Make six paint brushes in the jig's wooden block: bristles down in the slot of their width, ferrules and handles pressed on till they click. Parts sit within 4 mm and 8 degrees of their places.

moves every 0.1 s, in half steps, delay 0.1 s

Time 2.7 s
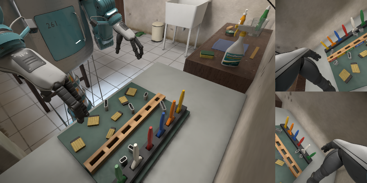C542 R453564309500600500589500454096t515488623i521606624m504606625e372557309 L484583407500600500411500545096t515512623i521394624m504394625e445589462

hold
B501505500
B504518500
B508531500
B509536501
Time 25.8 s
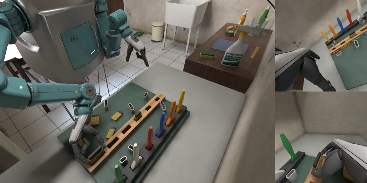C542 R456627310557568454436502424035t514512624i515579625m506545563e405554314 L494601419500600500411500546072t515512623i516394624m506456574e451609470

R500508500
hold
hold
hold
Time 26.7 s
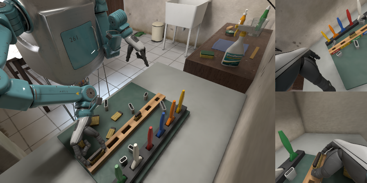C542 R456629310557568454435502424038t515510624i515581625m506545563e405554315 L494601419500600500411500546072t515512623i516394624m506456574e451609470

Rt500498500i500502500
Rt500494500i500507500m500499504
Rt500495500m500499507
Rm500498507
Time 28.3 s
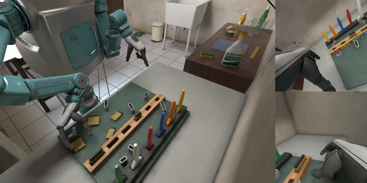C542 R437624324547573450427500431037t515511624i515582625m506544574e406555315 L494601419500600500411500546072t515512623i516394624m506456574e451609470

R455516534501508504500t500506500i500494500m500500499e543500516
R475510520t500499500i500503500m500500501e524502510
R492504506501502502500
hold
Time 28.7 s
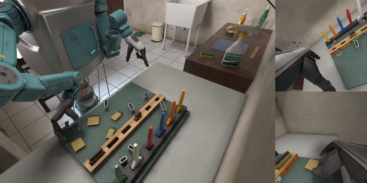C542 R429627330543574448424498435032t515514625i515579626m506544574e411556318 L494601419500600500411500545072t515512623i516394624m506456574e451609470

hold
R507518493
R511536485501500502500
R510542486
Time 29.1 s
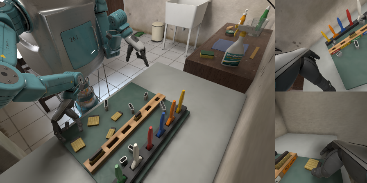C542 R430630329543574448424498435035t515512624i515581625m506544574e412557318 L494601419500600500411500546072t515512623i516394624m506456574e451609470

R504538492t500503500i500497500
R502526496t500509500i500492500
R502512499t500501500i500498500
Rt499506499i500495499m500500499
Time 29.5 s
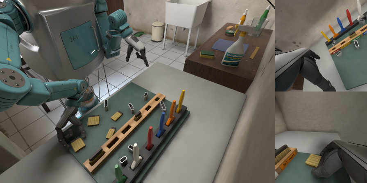C542 R431636328542575449424498435030t516515625i515576626m506544574e412559319 L494601419500600500411500546072t515512623i516394624m506456574e451609470

Rt500512498i501490498m500500497
Rt500518497i502485497
Ri501488498m500500497
R498500497t499517497i501488498m500500497
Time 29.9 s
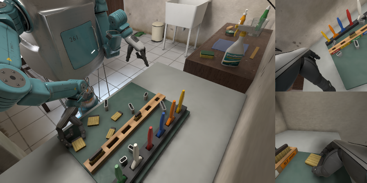C542 R431636328543575449424499435025t517518624i516572625m506544571e412559319 L494601419500600500411500545072t515512623i516394624m506456574e451609470

R499484498500504500500t499517497i501487498m500500497
R503466500503506498500m500500497
R511468502509512492500i502485497m500500497
R517480503514520485500t501512498i501487497m500500497
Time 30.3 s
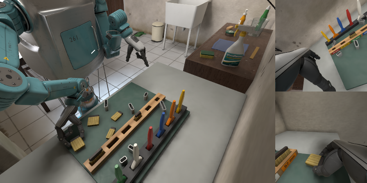C542 R432632328542575449422501437024t515520624i516573625m506544568e411556317 L494601419500600500411500546072t515512623i516394624m506456574e451609470

R522488504516526481500t501507499i500492498m500500497
R522490504518528480500t501506500i500494499m500500497
R522492504519528482500i501493499m500501498
R522494504519526482500t501509499i501491499
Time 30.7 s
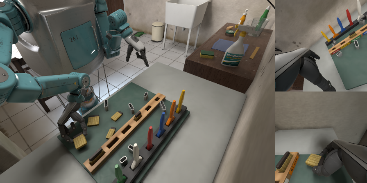C542 R436630329543576451413519454025t516519624i515573625m506544564e407553315 L494601419500600500411500546072t515512623i516394624m506456574e451609470

R522494504520526479500t501508499i501493499m500501499
R522492504520526479500t501507499
R522492504518526480500
R522492504518528480500i500494499
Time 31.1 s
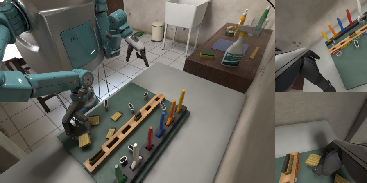C542 R441628330544577453410537476025t516519625i515573625m506545563e403551314 L494601419500600500411500546072t515512623i516394624m506456574e451609470

R521494505521528481500m500500501
R521494505521526481500
R522492504518526480500
R522492504518526480500
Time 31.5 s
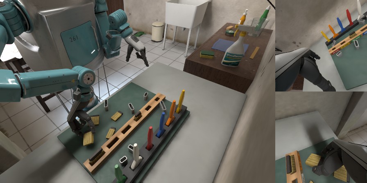C542 R446627331546577455414551500025t516519625i515574625m506545564e399550312 L494601419500600500411500546072t515512623i516394624m506456574e451609470

R521494505520526479500
R521494505521526481500
R522492504521528481500
R523492506518528480500
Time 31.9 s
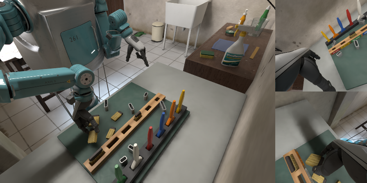C542 R450625332548576457425561525025t516519625i515574625m506545564e394549311 L494601419500600500411500546072t515512623i516394624m506456574e451609470

R521494505518526480500
R521494505520526479500
R521494505521528481500
R522492504519526482500
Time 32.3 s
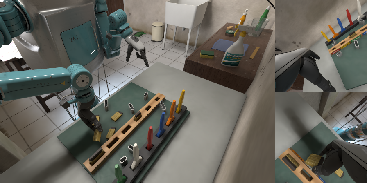C542 R455624333550575457442566548025t516519625i515574625m506545564e390549310 L494601419500600500411500546072t515512623i516394624m506456574e451609470

R522492504518526480500
R522494504520526479500
R521494505520526479500
R521492505518528480500
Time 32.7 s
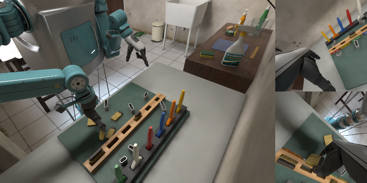C542 R460622334552574458463564567025t516519625i515574625m506545564e386550310 L494601419500600500411500546072t515512623i516394624m506456574e451609470

R522492507519528482500
R522494507521526481500
R521494505520526479500
R521494505520526479500
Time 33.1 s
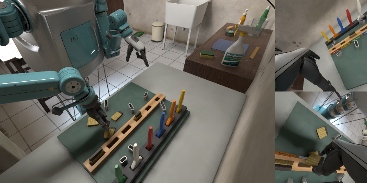C542 R465621335554573457487557581025t516519625i515574625m506545564e382551310 L494601419500600500411500546072t515512623i516394624m506456574e451609470

R522492504518526480500e490496500
R523492506518528480500e490500500
R522494507520528479500
R521496505520526479500
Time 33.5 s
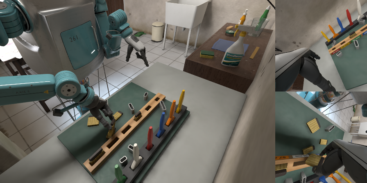C542 R470619336556571456512545588025t516519625i515574625m506545564e380551310 L494601419500600500411500545072t515512623i516394624m506456574e451609470

R522494504518526480500
R523496506519526482500
R522498507521526481500
R521498505520528479500
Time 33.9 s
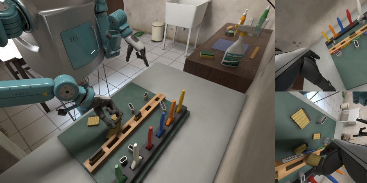C542 R474618338557569455535529589025t516519625i515574625m506545564e378554311 L494601419500600500411500546072t515512623i516394624m506456574e451609470

R521496505518528480500
R522496507518526480500t500508499i501493499
R521500505516524481500t500507499i501494499
R517504503516522484500
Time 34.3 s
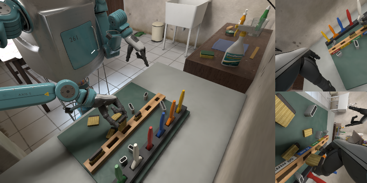C542 R479617339557567453555511583025t516519625i515574625m506545564e377561313 L494601419500600500411500546072t515512623i516394624m506456574e451609470

R511514502512516489500
R507522503505508494500
R504518502502504496500
hold
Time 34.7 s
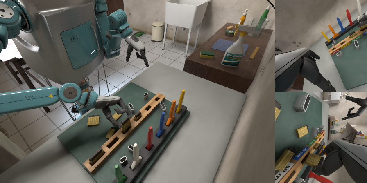C542 R481621339557567452563501577025t516519625i515574625m506545564e376567315 L494601419500600500411500546072t515512623i516394624m506456574e451609470

hold
hold
R497500500496498505500
R496502498496498508500
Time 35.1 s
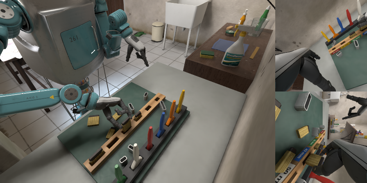C542 R481621339557567452564501577025t516519625i515574625m506545564e377566315 L494601419500600500411500546072t515512623i516394624m506456574e451609470

R499508498
R500514500500500503500
R500520500
R500524500
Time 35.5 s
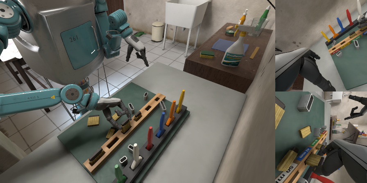C542 R481623339555568451563504578025t516519625i515574625m506545564e378567315 L494601419500600500411500546072t515512623i516394624m506456574e451609470

R500520500
R500516500
R500512500
R500508500
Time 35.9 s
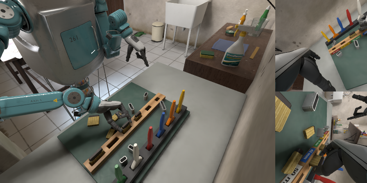C542 R481627339555568451563504578025t516519625i515574625m506545564e378569316 L494601419500600500411500546072t515512623i516394624m506456574e451609470

hold
hold
hold
R500502500t500503500i500497500
R500504500t499500500i500499500
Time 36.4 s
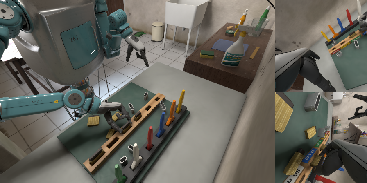C542 R481628339555568451563504578026t516519625i515574625m506545564e378569316 L494601419500600500411500546072t515512623i516394624m506456574e451609470

Rt500499500i500501500
Rt500498500i500502500
Rt500498500i500502500
Rt500497500i500503500
Rt500495500i500505500m500499504
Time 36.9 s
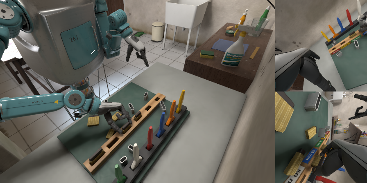C542 R481628339555568451563504578029t516516625i515576625m506545564e378570316 L494601419500600500411500546072t515512623i516394624m506456574e451609470

Ri500505500m500499507
Rm500499507
R500498500m500500506
R500490500m500500504
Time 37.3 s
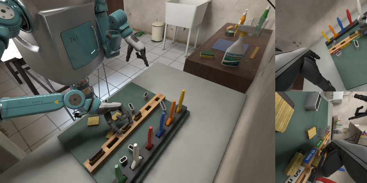C542 R481628339555568451563504578035t516512625i515581625m506544571e378570316 L494601419500600500411500546072t515512623i516394624m506456574e451609470

R498480501
R498470501
R500466500500498500500t499498500i500503500
R491468497502492503500t499496500i500504500
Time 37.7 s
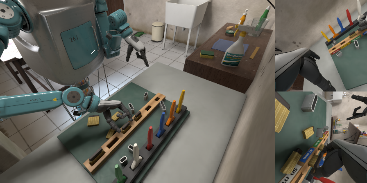C542 R481623339555568452563504578036t516512625i515581625m506544574e377566315 L494601419500600500411500546072t515512623i516394624m506456574e451609470

R482476495506486508500
R471494493509480513500
R467510494511476516500
R467516491511476516500
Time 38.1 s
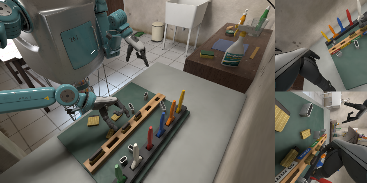C542 R476621339555574461553505585041t515508625i515585625m506544574e376556311 L494601419500600500411500546072t515512623i516394624m506456574e451609470

R472516491510478515500
R472516491510480515500
R470518492510478515500
R472518495512476514500
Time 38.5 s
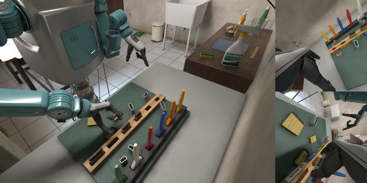C542 R469624337552582475539503592041t515508625i515585625m506544574e376550310 L494601419500600500411500546072t515512623i516394624m506456574e451609470

R476518497511480512500
R484516499507486507500
hold
R498502501
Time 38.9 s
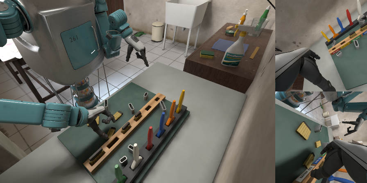C542 R465628336548587487526500596041t515508625i515585625m506544574e375552311 L494601419500600500411500546072t515512623i516394624m506456574e451609470

hold
hold
R501516502498498501500
R503532500498496501500
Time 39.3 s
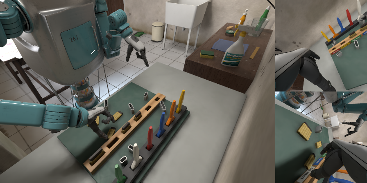C542 R465628337548587487526500597041t515508625i515585625m506544574e376553311 L494601419500600500411500546072t515512623i516394624m506456574e451609470

R503538500
R500538497t501502500i501497500
R504538495t503508500i500495500
R510534493t506511501i500495500
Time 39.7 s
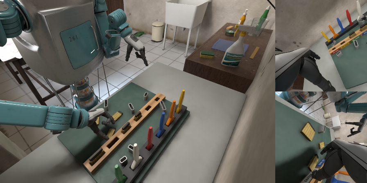C542 R464632338549586485526502597042t508507623i515584625m506544574e376554311 L493601419500600500411500546072t515512623i516394624m506456574e451609470

Rt508506501i500495500
R511530495t508506501i500495500
hold
hold
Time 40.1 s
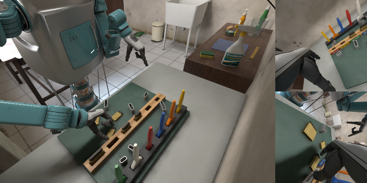C542 R463633337550585483527504596037t507509623i515577625m506544574e376554311 L493601419500600500411500546072t515512623i516394624m506456574e451609470

R512528496511494505500t508506502
hold
R512522496
R509514499
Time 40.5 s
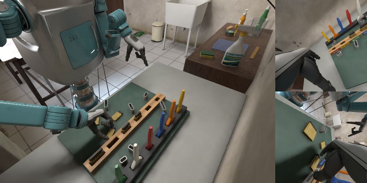C542 R463633337550585483527503596036t507509623i515576625m506544574e376554311 L493601419500600500411500546072t515512623i516394624m506456574e451609470

R507500500
R507486500t506506501 L503500498
R501458502506498501500t502504500
R495440503503504500500t501502500i500496500
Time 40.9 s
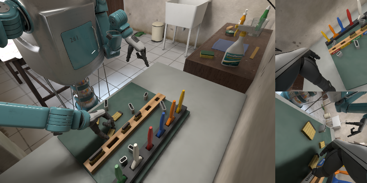C542 R465631337548587487525501597030t514515624i515576625m506544574e376553311 L495601419500600500411500545072t515512623i516394624m506456574e452609470

R491452504500514500500t501507499i501491499m500500498
R487484506497524500500t500501500i500499500m500500501
R482508510497532500500i500503500m500500501
R482514513497532500500
